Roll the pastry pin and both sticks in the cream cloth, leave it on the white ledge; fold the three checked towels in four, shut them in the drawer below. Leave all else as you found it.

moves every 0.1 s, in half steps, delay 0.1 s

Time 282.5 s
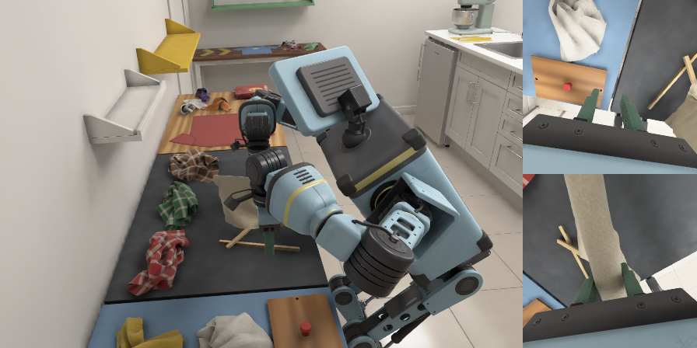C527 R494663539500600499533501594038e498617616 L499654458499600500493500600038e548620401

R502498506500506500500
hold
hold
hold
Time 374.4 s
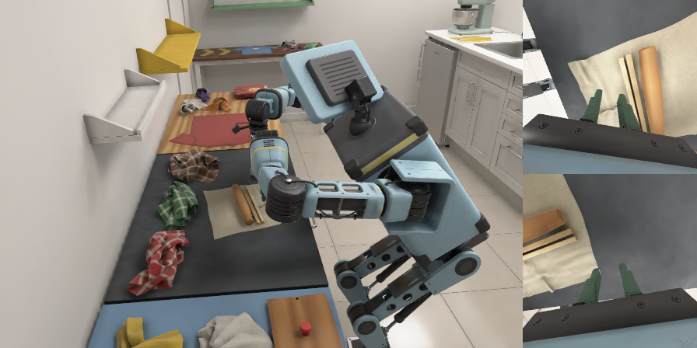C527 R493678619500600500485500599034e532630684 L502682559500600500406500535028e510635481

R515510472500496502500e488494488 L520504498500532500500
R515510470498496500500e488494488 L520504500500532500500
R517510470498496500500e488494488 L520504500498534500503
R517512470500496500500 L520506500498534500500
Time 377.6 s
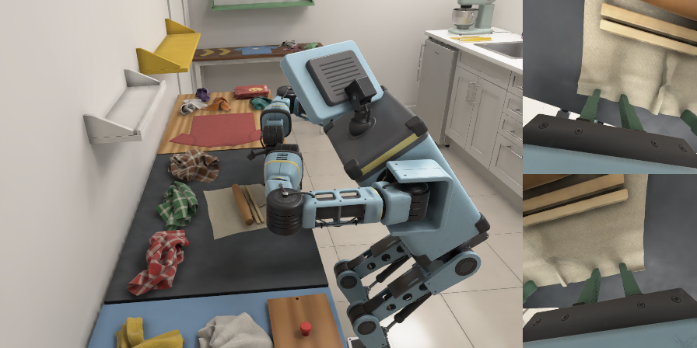C527 R507695599501600498475502597034e521633674 L516695559500600500475500597034e510644481

R500506500 L500506500
R500506500 L500508500
R500508500 L500510500
hold
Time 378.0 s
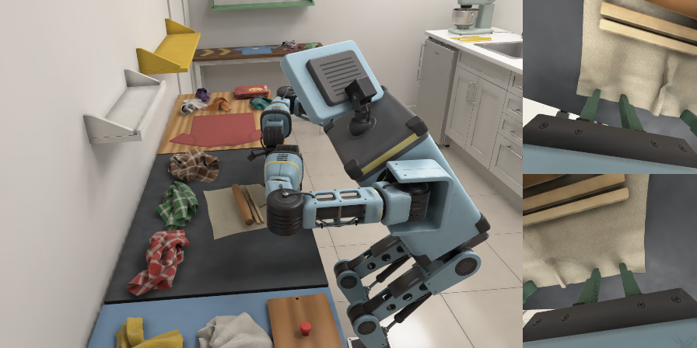C527 R507695599501600498475502597034e521633674 L516695559500600500475500597034e510644481

hold
L500508500
hold
R500506500 L500506500
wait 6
L500508500
hold
hold
R500508500 L500506500
hold
hold
hold
hold
R500506500
R500506500498500500500 L500508500
hold
hold
R500508500 L500506500
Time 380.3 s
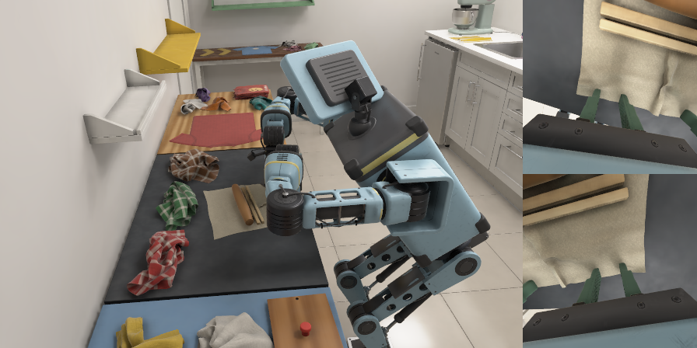C527 R507695599500600498475502597034e522633675 L516695559500600500475500597034e510645481

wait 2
R500508500500500500495 L500506500500500500495
L500508500
R500506500
hold
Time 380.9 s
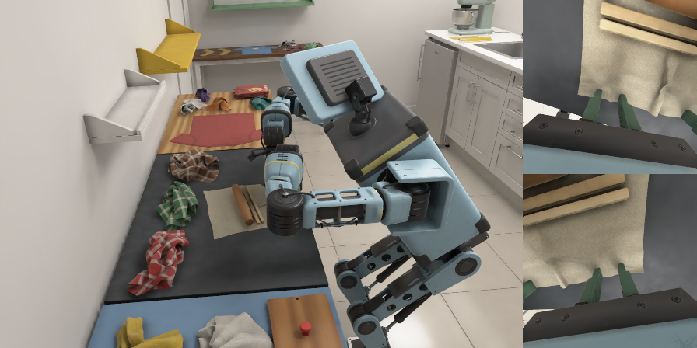C527 R507695599500600498475502597029e521633675 L516695559500600500475500597029e510644481

R500508500500500498495 L500508500500500498495
hold
L500506500
hold
R500506500500500500495 L500508500500500500495
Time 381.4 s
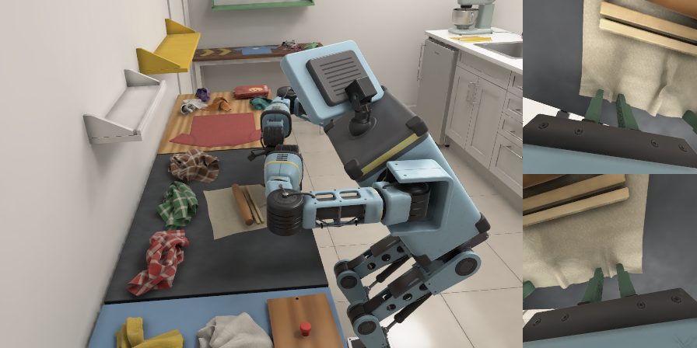C527 R507695599501600498475502597024e521633674 L516695559501600500475500597024e510645481

hold
hold
R498508502
R498508502500500500495 L500508500500500500495
hold
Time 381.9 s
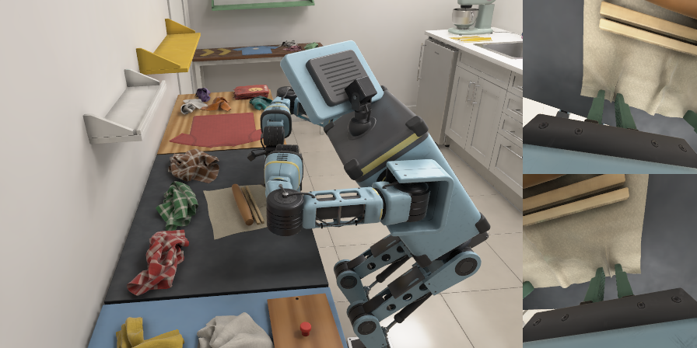C527 R507695599501600498475502597015e521633675 L516695559500600500475500597014e510645481

R500508500
hold
R500508500500500498495 L500506500500500498495
hold
L500508500
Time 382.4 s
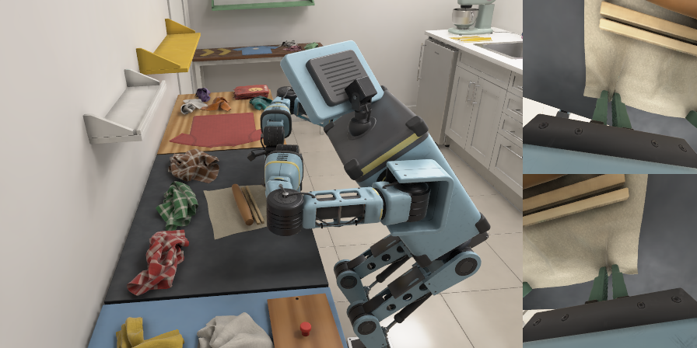C527 R507695599501600498475502597009e521633674 L516695559501600500475500597009e510645481

R500506502
R500506502500500500497 L500508500500500500497
R500508500
R500508500500500500504 L500508500498500500504
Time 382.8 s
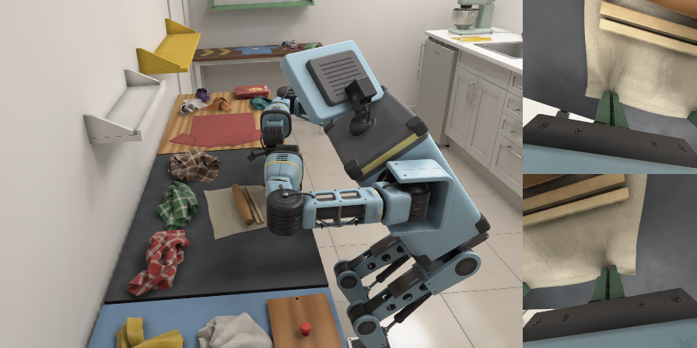C527 R507695599501600498475502597003e521633674 L516695559500600500475500597003e510645481

hold
R500508502500500500495 L500508500500500498495
hold
hold
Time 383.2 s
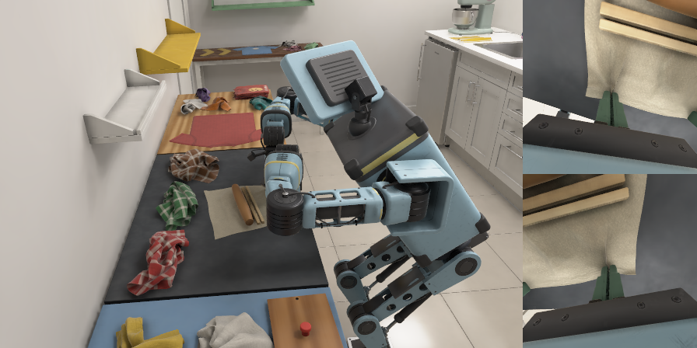C527 R507695599500600498475502597002e521633675 L516695559501600500475500597002e510645482

hold
hold
hold
hold
L500506500
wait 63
R498500500500500496500 L498500498
R496492500 L496492498502500498500
R494482498502500496500 L494482500502500496500
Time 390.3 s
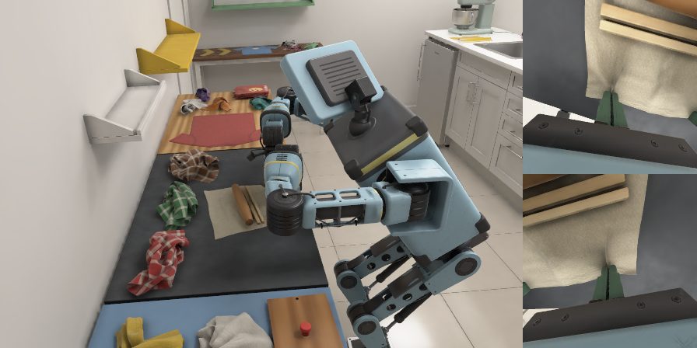C527 R506695599502600498475503597002e521633674 L515695559501600500475500597002e510644481

R492476498502500494500 L492476500502500494500
R490474498502500492500 L490474498502500492500
R490472496502500490500 L488474496502500492500
R486472494504500490500 L486474496502498490500
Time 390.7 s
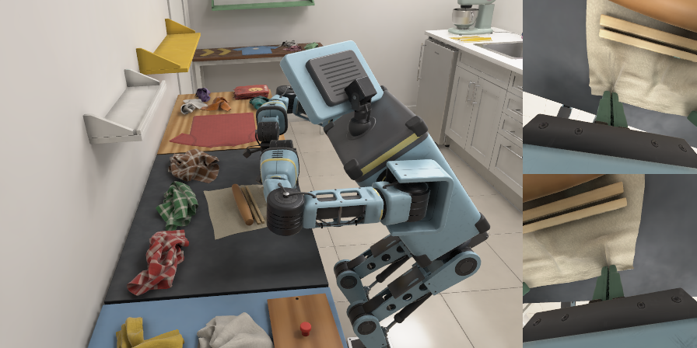C527 R504688598509600500475502597002e520631672 L513688558508600502475500597002e510643480

R484472496504500490500 L484472496504500488500
R482474496502500488500 L480472494502500488500
R480474496502500488500 L480474494502500490500
R480478496504500488500 L480478496502500490500
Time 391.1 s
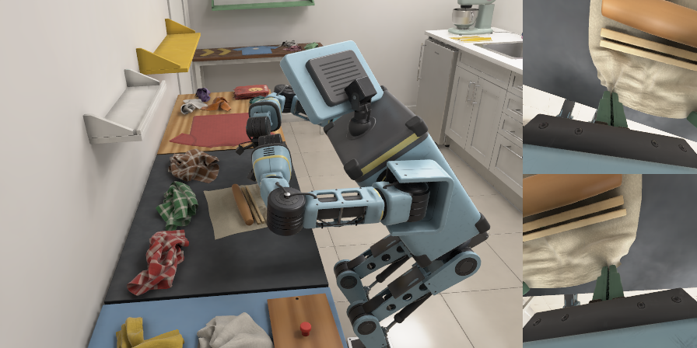C527 R500683597517599502475502597002e517629668 L510683557516599504475500597002e510642479

R480480494504500488500e487486476 L478480493502500488500
R478482493502500488500 L476482493504500488500
R474482493502500488500 L474484493504500488500
R474486493504500486500 L474486493502500486500
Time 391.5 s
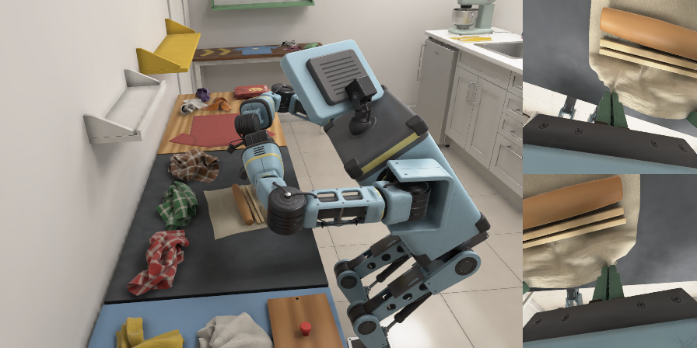C527 R495679596526596504475502597002e514627662 L504679556525597507475500597002e510642478

R474486493504500488500 L474486493502500486500
R474490493504500488500 L474490491504500488500e500490500
R476492493504500488500 L474492493504500490500e500480502
R476494493502500488500 L474494493502498490500e500488504
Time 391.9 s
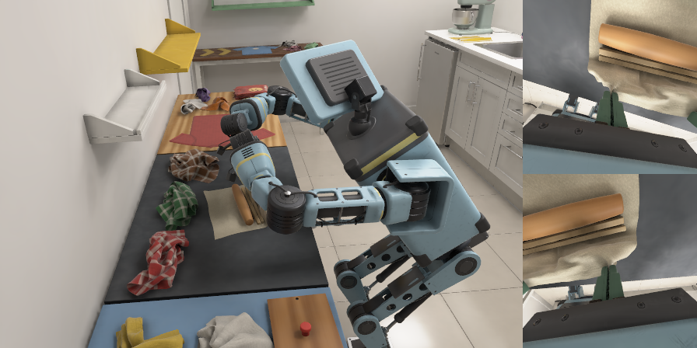C527 R489676594535593507475502597002e510627655 L498676555534594509475499597002e510640479

R474494493502500490500e489488468 L474496493502500488500e498498512
R474496493504500490500e491478464 L474496493502500488500e500502508
R476494493504500490500e489486464 L476496493502500490500e500494508
R478498493502500490500e489498466 L478498493502500492500e500488510
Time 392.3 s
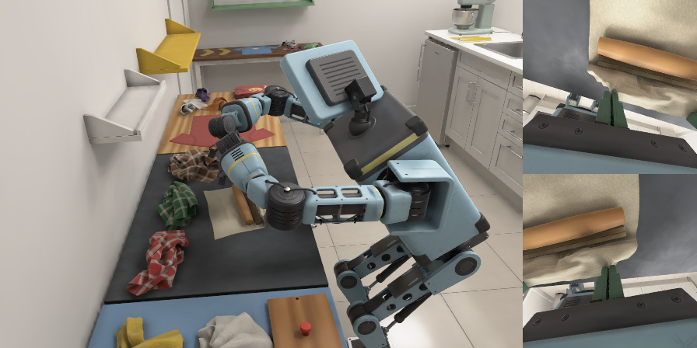C527 R484675593543590509475502597002e507625648 L493675553542590511474500597002e510639481

R478498493502500490500e489496466 L478498493502500490500e500490510
R478498493502500492500e491496466 L478500493502500490500
R478500493502500494500e491496466 L478500493502500492500
R480500496502500494500e491500468 L480502496502500494500
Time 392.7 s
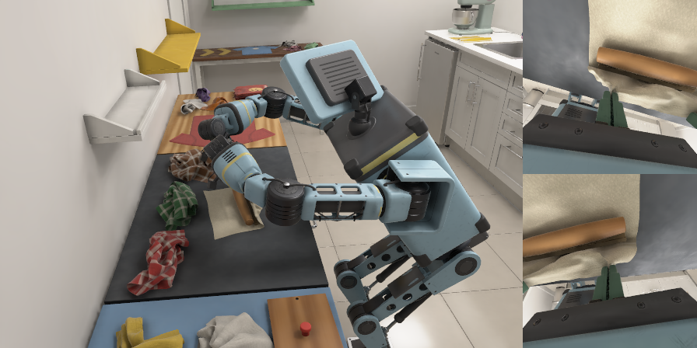C527 R479675591549586511475502597002e505624640 L488675552548587513474500597002e509639484

R480500496502500494500e493498466 L480502496502500494500e500496514
R482502496502500492500e493500464 L482502496500500494500e498490520
R482502496502500494500e493502466 L482502494500500494500e498492520
R484504496502500496500e495506472 L484504494502500494500e500496514
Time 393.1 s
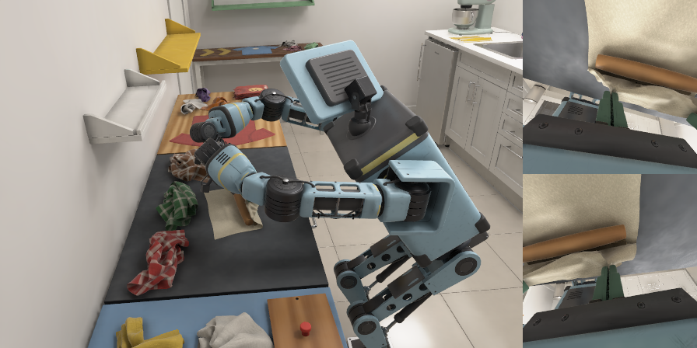C527 R474675590554584512475502597002e504624633 L484675551553584514474500597002e509638488

R486506496502500496500e495510474 L484506496502500496500e498506516
R488510496500500496500 L486508496500500496500e500508514
R488514496500500496500 L488514496
R488514498 L488516498500500498500
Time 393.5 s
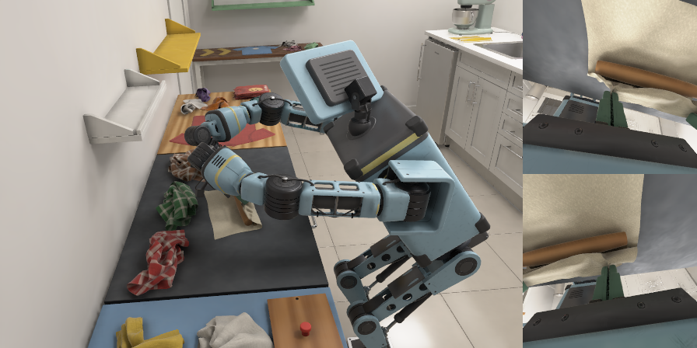C527 R471677590556582513476502597002e502627628 L481677550555582515474500597002e509639491

R488516496502500498500 L488518498500500498500
R490518498 L490518498500500498500
R490518498500500498500 L490518498
R492518498 L492518498
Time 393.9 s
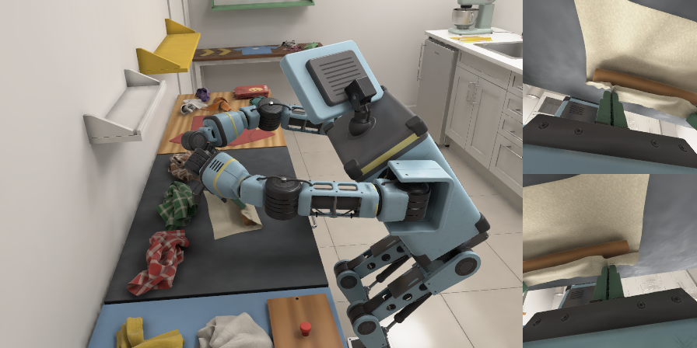C527 R469681589558581513476502597002e501630623 L478681549557581515474500597002e509641494

R494518498 L492518498500500500500
R494516498 L494516498
R494512498 L496514498
hold
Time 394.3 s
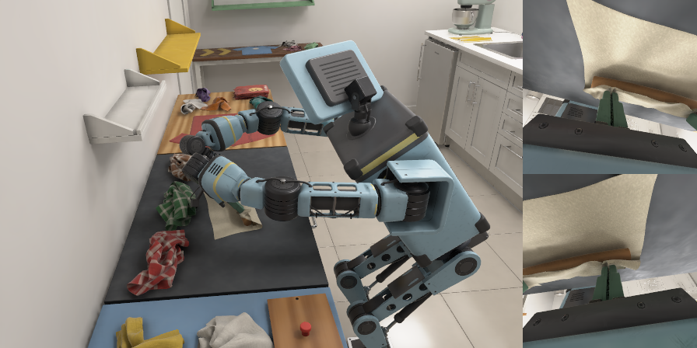C527 R468684588558581513476502597002e501633621 L477684549557581515474500597002e509643495

R500502500
hold
hold
hold
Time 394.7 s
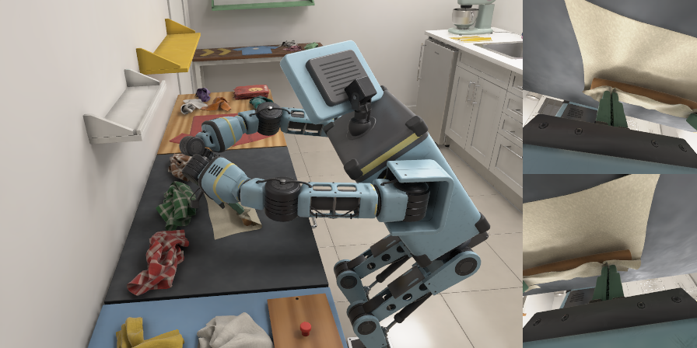C527 R468685588558581513476502597002e501633621 L477685549557581515475500597002e509643495

hold
hold
hold
hold
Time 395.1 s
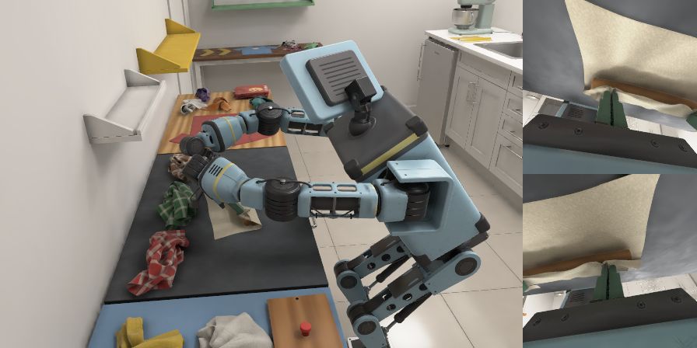C527 R468685588558581513476502597002e501633621 L477685549557581515474500597002e509643495

hold
hold
hold
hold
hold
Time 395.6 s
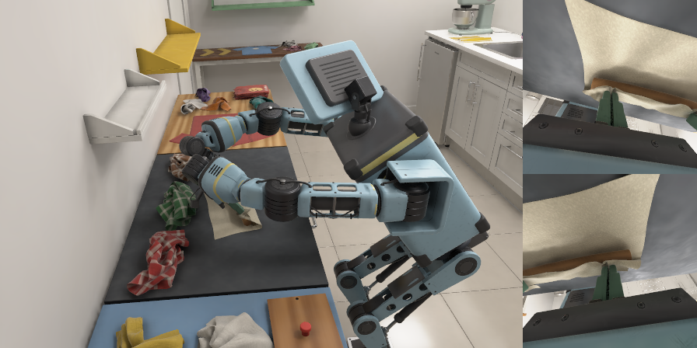C527 R468685588558581513476502597002e501633621 L477685549557581515474500597002e509643495

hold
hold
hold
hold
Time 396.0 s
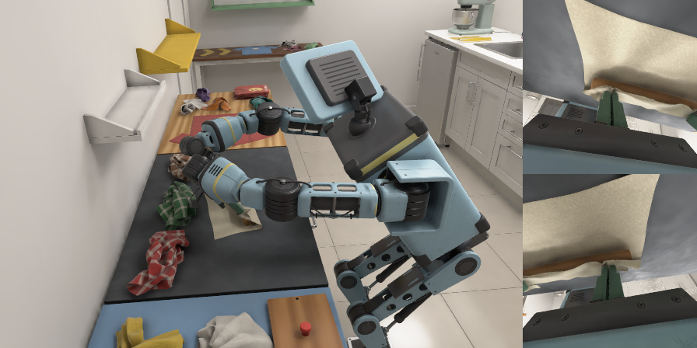C527 R468685588558581513476502597002e501633621 L477685549557581515474500597002e509643495

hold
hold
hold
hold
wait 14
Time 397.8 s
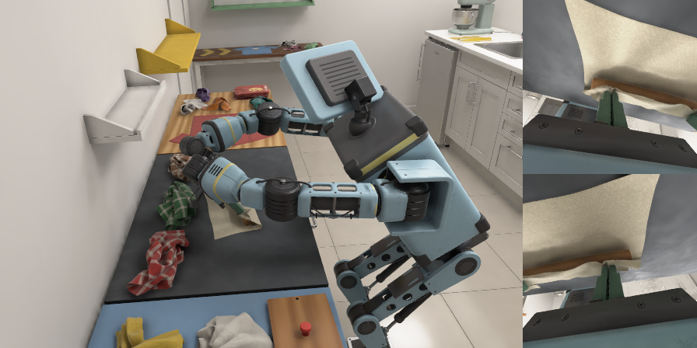C527 R468685588558581513476502597002e501633621 L477685549557581515474500597002e509643495

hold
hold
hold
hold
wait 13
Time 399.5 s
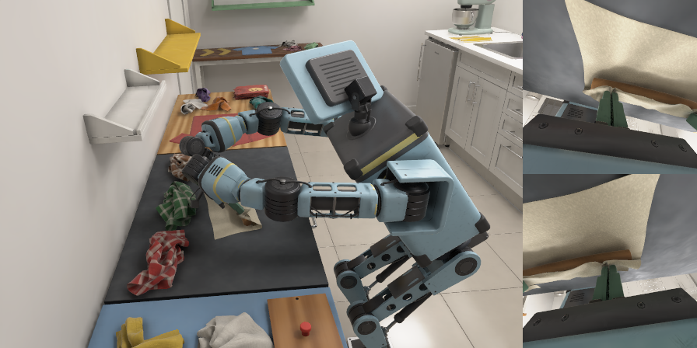C527 R468685588558581513476502597002e501633621 L477685549557581515474500597002e509643495

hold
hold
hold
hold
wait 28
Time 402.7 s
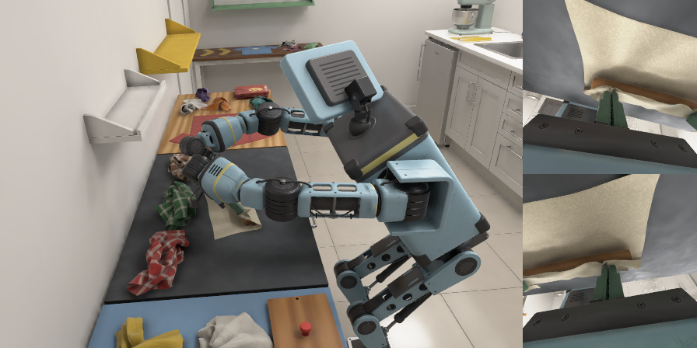C527 R468685588558581513476502597002e501633621 L477685549557581515474500597002e509643495

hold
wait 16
R498504500502500496500 L496504500502500496500
R494508498502500494500 L494508500502500494500
R494510498502500494500 L496510500502500492500
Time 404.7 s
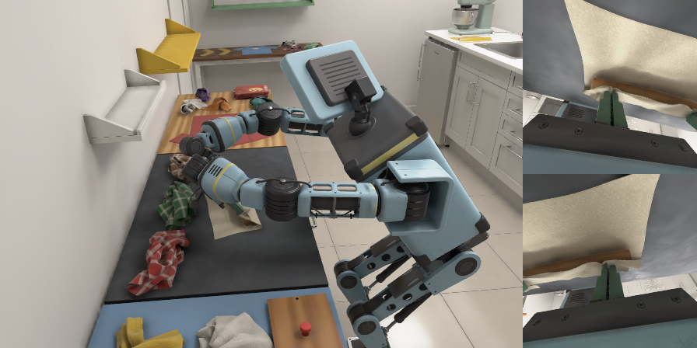C527 R467685588559579513476502597002e501633618 L476685549558580516474500597002e509644497

R496506498502500496500 L498510498502500494500
R496502498 L498506500
hold
L500500500
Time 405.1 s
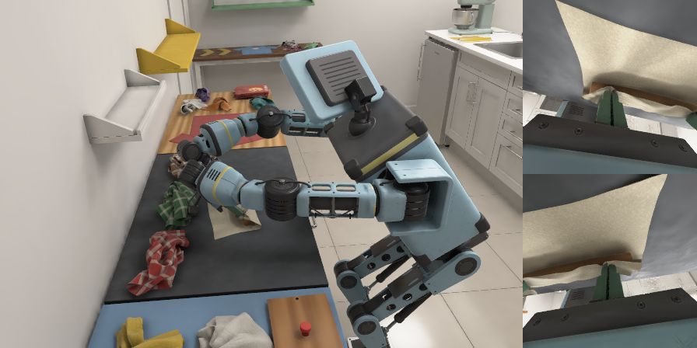C527 R466687588561578514476501597002e501633613 L476687549561578517474499597002e509645500

hold
hold
L500500500500500498500
hold
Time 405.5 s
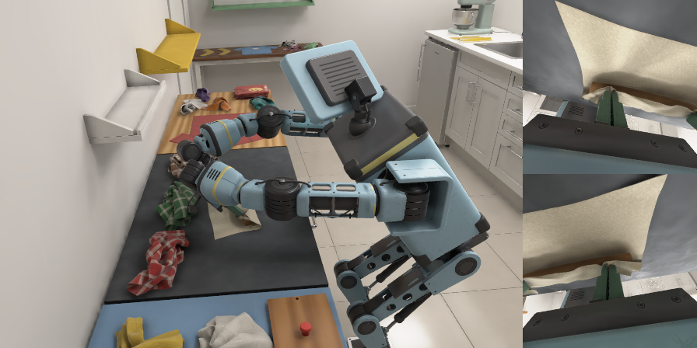C527 R466687588561578514476501597002e501633613 L476687549561578517474499597002e509645500

hold
R500500500500500500510 L500500500500500500510
R500500500500500500506 L500500500500500500506
hold
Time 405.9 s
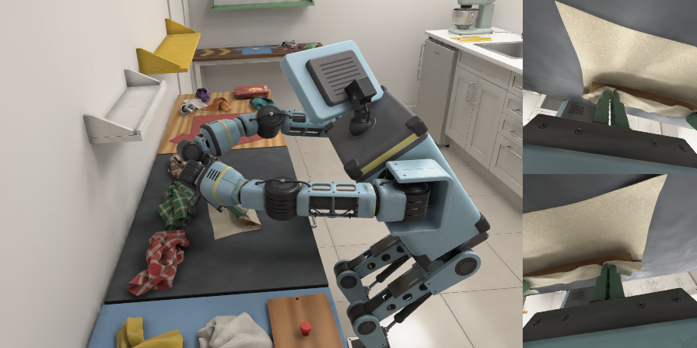C527 R466687588561578514476501597009e501633613 L476687549561577517474500597005e509645500

hold
hold
hold
hold
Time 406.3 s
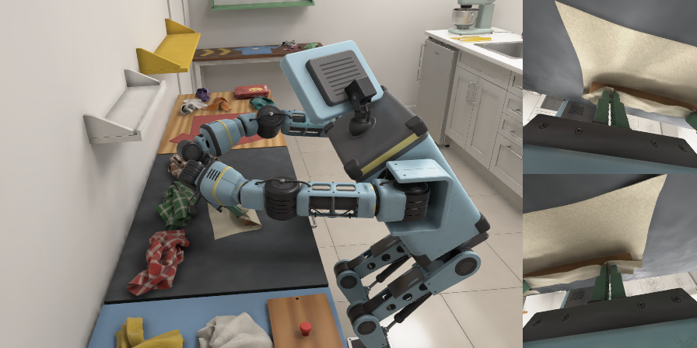C527 R466687588561578514476501597005e501633613 L476687549561577517474500597005e509645500

hold
hold
hold
hold
